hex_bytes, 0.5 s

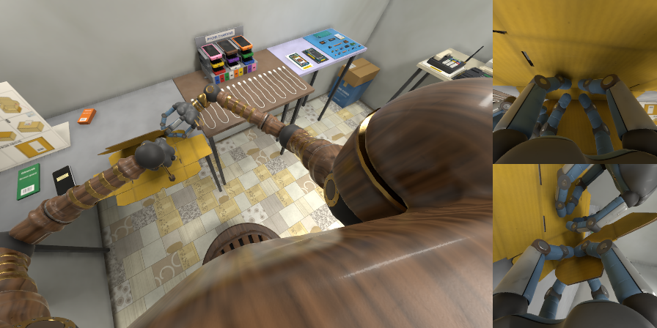R -374 607 508, -78 37 -51, -60 -67 43, 10, tips 0 -15 173, 13 -4 172, 1 15 174, -14 12 172. L -400 649 414, -37 77 52, -26 45 -85, 27, tips 0 22 177, 23 0 178, 0 -25 179, -25 0 179. Base. Head -26 61. Camera 1497, 0 87 48, 100 0 0

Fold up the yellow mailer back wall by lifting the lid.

6BF9F27785F774F9BDFFF8008B97986F07F87537F06FB75D90880675D8008027FB800800800CCB8008178028287FF8028008008008008008007FB801802800800
